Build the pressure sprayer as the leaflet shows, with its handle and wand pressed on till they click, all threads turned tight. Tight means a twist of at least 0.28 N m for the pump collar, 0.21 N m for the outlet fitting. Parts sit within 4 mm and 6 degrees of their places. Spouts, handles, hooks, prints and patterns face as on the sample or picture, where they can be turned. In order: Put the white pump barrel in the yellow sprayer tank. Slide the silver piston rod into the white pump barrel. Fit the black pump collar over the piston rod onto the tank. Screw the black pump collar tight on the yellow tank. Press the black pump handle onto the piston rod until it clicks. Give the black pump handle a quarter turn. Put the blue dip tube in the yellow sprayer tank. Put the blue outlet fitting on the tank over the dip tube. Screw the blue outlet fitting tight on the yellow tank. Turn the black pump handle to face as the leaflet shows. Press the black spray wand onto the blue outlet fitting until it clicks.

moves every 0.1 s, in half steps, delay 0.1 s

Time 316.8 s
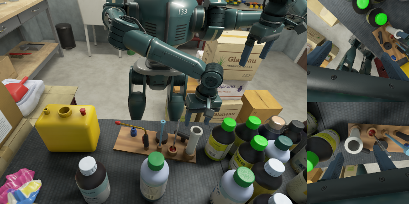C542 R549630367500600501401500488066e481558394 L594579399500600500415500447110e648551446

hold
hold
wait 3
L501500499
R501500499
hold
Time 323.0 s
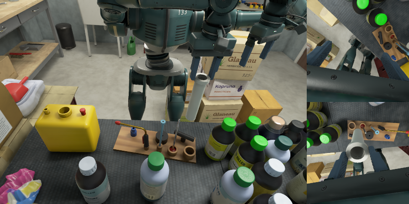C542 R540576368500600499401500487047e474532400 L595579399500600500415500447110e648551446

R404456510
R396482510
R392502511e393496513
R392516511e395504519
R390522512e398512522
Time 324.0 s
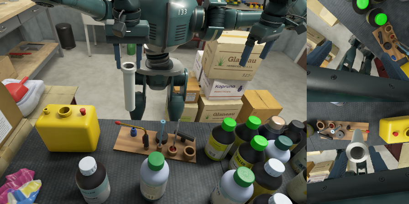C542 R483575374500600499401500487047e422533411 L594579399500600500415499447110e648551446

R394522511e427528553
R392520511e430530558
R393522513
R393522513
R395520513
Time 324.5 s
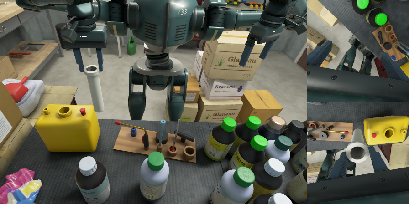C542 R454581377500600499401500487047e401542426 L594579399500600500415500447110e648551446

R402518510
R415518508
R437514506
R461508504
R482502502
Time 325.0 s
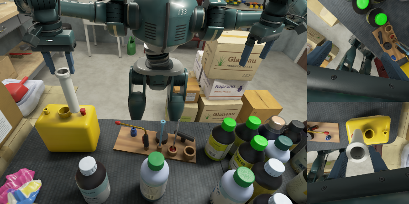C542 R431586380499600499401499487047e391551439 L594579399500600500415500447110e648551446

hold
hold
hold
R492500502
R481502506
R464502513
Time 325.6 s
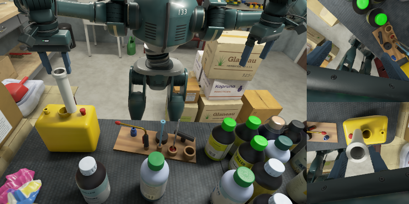C542 R428586380499600499401499487047e390552441 L594579399500600500415500447110e648551446

R455504518
R461506515
R476508510
R489510504 L502500499
R496514501
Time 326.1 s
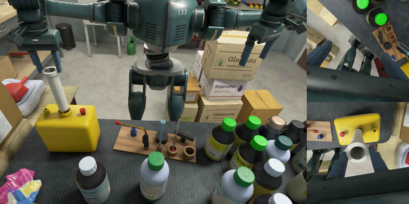C542 R419588384499600499401499487047e387556448 L594579399500600500415500447110e648551446

R500514500
R500514500
hold
hold
hold
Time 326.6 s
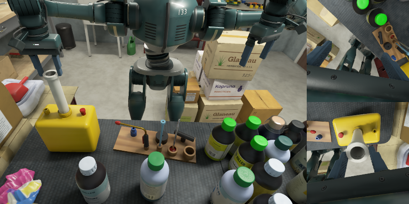C542 R419591384499600499401499487047e387557449 L595579399500600500415500447110e648551446

R502512499
R502528499e498500507
R500552500
R500570500499500498500
R501586502
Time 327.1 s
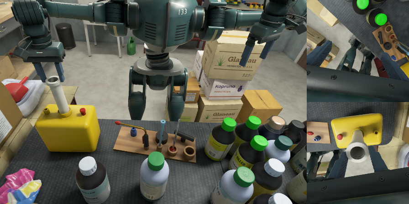C542 R419599384499600499401499487047e386557450 L595579399500600500415500447110e648551446

R501592502
R503592501
R503590501
R501574502
R500556500
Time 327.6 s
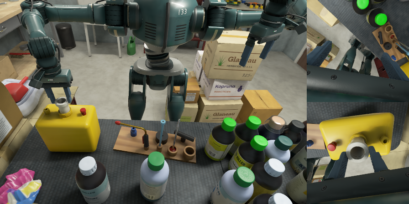C542 R419624384499600499401499488047e386563451 L595579399500600500415500447110e648551446

R500536500
R500524500
hold
hold
hold
R500500500500500500516
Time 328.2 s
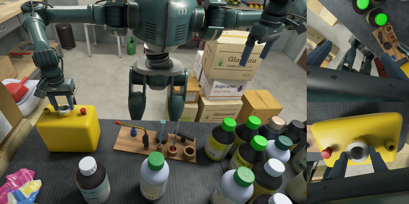C542 R419631384500600499401500487047e386564450 L595579399500600500415500447110e648551446

hold
hold
hold
hold
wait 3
R502488499
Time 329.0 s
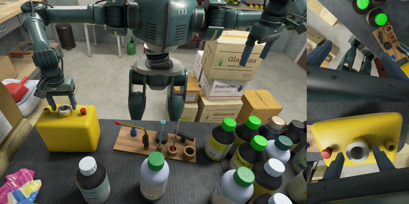C542 R419631384500600499401500487063e386564450 L595579399500600500415500447110e648551446

R502478499
R506476500
R516480499500500500463
R538484494e507488477
R564488490e514480458
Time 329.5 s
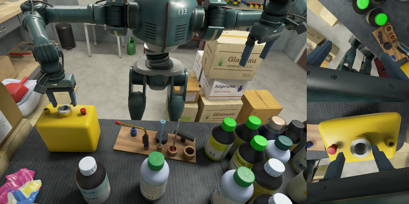C542 R422626383500600499401500488056e386564450 L595579399500600500415500447110e648551446

R587490489
R597492488
R603494488
R605496487
R605496487
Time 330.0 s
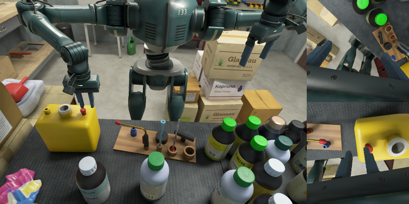C542 R447624380499600499401499487026e392559434 L595579399500600500415500447110e648552446

R603496486500502500500e555480424
R603496486
R603496486
R603498486
R603496486
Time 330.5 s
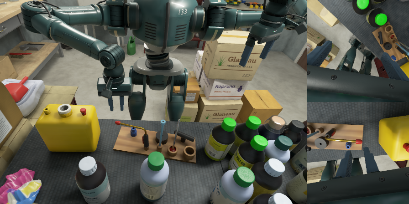C542 R476623377499600500401499488026e408555413 L595579399500600500415500447110e648551446

R603496486e583494444
R603496486e585490452
R603496486
R603496486
R605498487
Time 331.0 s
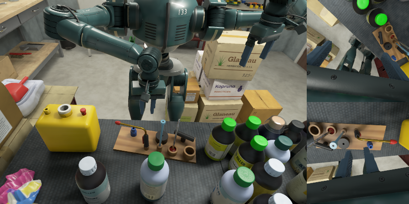C542 R505622373499600500401499488026e432553398 L595579399500600500415500447110e648552446

R601498487
R593496487
R583496490
R559498494
R536498495
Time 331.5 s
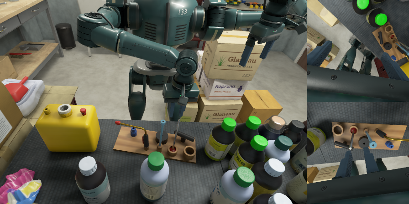C542 R530621370499600500401499488026e457555392 L595579399500600500415500447110e648551446

R516498497
R504500499
hold
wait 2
R497514499
R497528499
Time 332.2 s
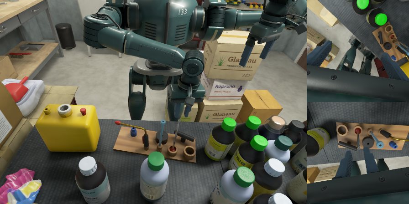C542 R533621370500600500401500488026e462556392 L595579399500600500415500447110e648551446

R500546500502498499500
R501554502e504520499
R500548500e504520499
R500534500e502516499
R500518500
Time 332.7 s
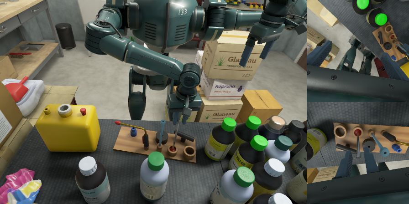C542 R533632369500600500401500487026e463561391 L595579399500600500415500447110e648551446

hold
hold
R500500500500500500474
hold
hold
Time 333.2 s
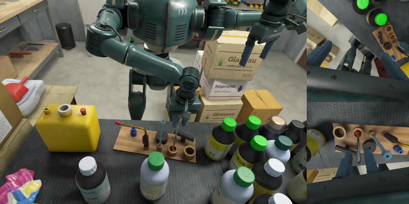C542 R533635369500600500401500487025e463562391 L595579399500600500415500447110e648551446

hold
hold
hold
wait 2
R500486500
R500470500
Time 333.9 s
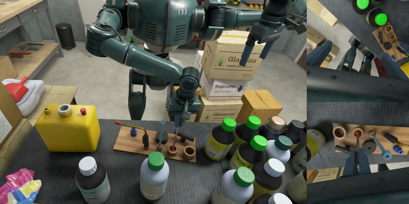C542 R533635369500600500401500487007e463562391 L595579399500600500415500447110e648551446

R500448500
R498430501
R497412499
R500402500
R500394500
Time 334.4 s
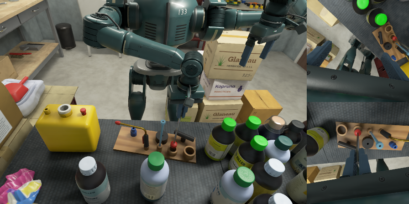C542 R533619369500600500401500488007e461554392 L595579399500600500415500447110e648551446

R500392500
R498390501
R494394500
R472408503
R446430507e453462517
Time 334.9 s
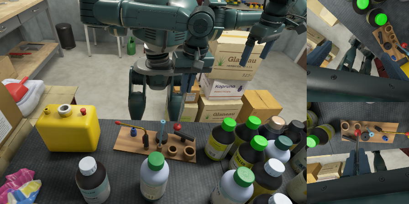C542 R532589370500600501401500487007e461541395 L595579399500600500415500447110e648551446

R417458510
R401482511500502500500
R390494512
R390500512
R390500512e404508535
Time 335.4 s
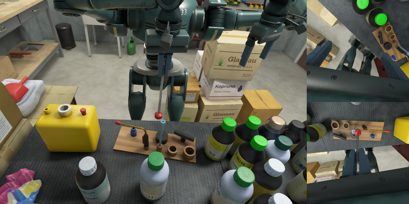C542 R509578372501600500401501488007e440536400 L595579399500600500415500447110e648552446

R390498512e410506541
R390498512
R393498513
R393498513
R393498513
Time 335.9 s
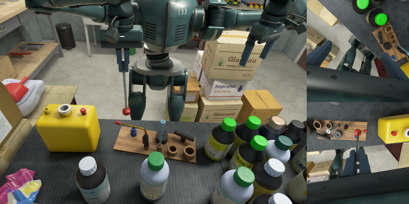C542 R479578376501600500401500488007e415540412 L595579399500600500415499447110e648551446

R392498511e435520561
R392498511e442518562
R392498511
R395498513
R401498511
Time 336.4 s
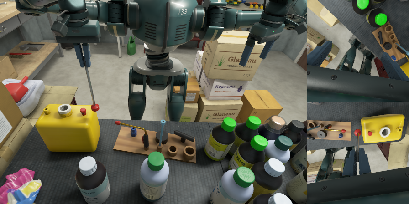C542 R449578379500600500401500488007e397546429 L595579399500600500415499447110e648551446

R411498510
R435498508
R461498504
R484500501
R496500499
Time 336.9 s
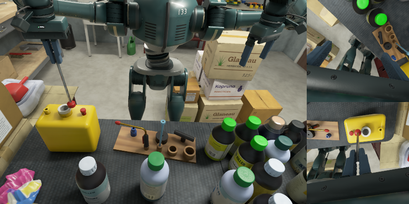C542 R428577381500600500401500488007e390552439 L595579399500600500415500447110e648551446

hold
hold
R494502502
R485504505
R473506509
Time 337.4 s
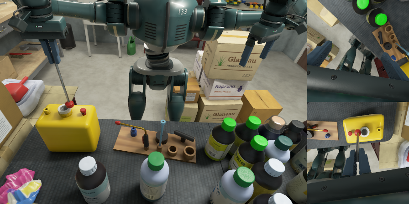C542 R427577381500600500401500488007e390552440 L595579399500600500415500447110e648551446

R468508510501500502500
R473510509
R483510505
R492514502
R498518501
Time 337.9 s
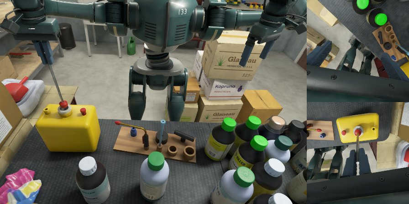C542 R420580384499600500401499488007e388555444 L595579399500600500415500447110e648551446

R500518500
R500516500
R500510500
hold
hold
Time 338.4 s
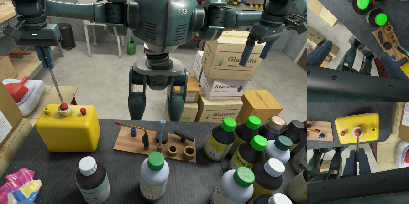C542 R420583384499600500401499488007e388556445 L595579399500600500415500447110e648551446

R499518498
R500534500
R500560500
R498584501
R497600499
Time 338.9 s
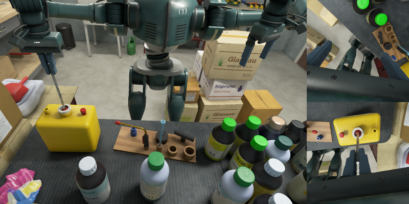C542 R420591384498600500401498488007e387558447 L595579399500600499415499447110e648551446

R498606501
R500608500e498512513
R500606500
R498590501
R498572501
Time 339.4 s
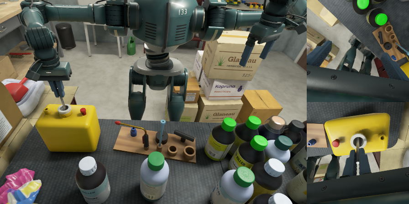C542 R420616383498600500401498488007e386562450 L595579399500600500415499447110e648552446

R499552503
R501536502
R500522500
hold
hold
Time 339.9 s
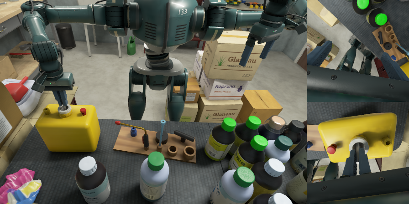C542 R420625383499600500401498488007e386564450 L595579399500600500415499447110e648552446

hold
R500504500
R502500499499500498515
hold
hold
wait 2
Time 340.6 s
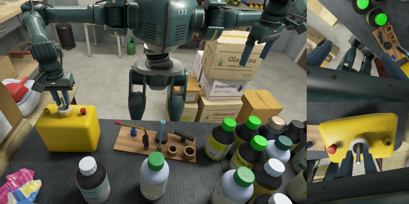C542 R420625383499600499401499488022e386564450 L595579399500600500415500447110e648552446

hold
R500486500
R500470500
R500450500
R502436499501500502540
R517444501501502502540
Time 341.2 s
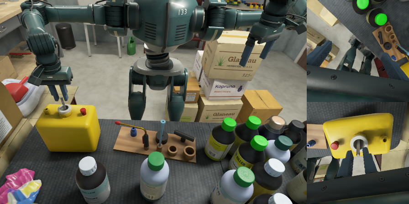C542 R420617383499600499401499488022e386563450 L595579399500600500415500447110e648551446

R537464503500504500540
R563490505500504500540
R585512509500504500533
R598528511502506499500
R598536511502506499500e524490442
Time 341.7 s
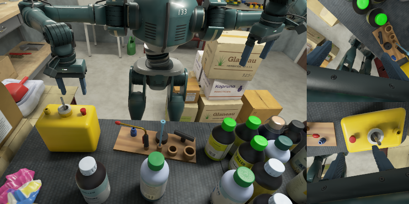C542 R436612385499600500400499492066e388561444 L595579399500600500415500447110e648551446

R597542509499506498500
R597544509499506498500
R596548511500506500500
R596548511500506500500
R595546509499506498500
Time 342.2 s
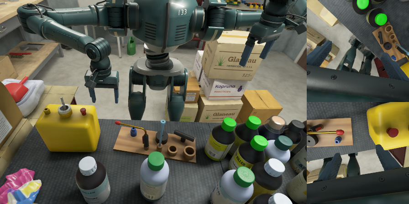C542 R463624388498600500400498498076e397561426 L595579399500600500415500447110e648552446

R595544509499506498500e564512429
R595544509499508498500
R597544509500508500500
R595546508500506500500
R595550508499506498500
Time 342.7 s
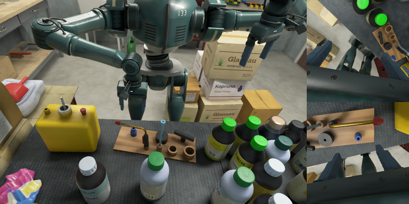C542 R490637390499600500400499504076e415565406 L595578399500600500415500447110e648552446

R590554507499506498500
R587560504499506498500
R582568499499506498500
R572574496500506500500
R556576491500504500500
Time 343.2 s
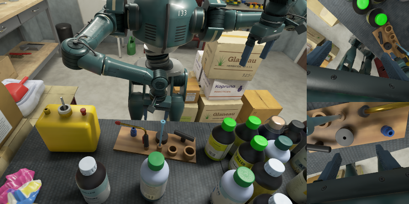C542 R514654391499600501401499510076e439577395 L595579399500600500415500447110e648552446

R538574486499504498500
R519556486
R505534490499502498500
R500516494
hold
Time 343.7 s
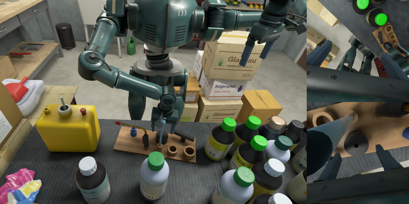C542 R521669388500600501401500513076e451587395 L595579399500600500415500447110e648552446

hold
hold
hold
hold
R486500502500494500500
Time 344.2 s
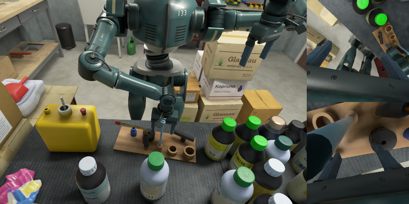C542 R521669388500600501401500513076e451588395 L595579399500600500415500447110e648552446

R470500505500486500500
R450500508500476500500
R435498508498468501500
R446498507498474501500
R464500505500482500500
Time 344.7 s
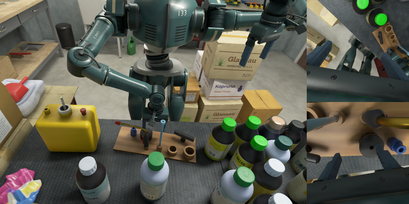C542 R509668390500600499400500494076e441585396 L595579399500600500415500447110e648552446

R482500504
R494500500
hold
hold
R494504502
R486508502502498499500
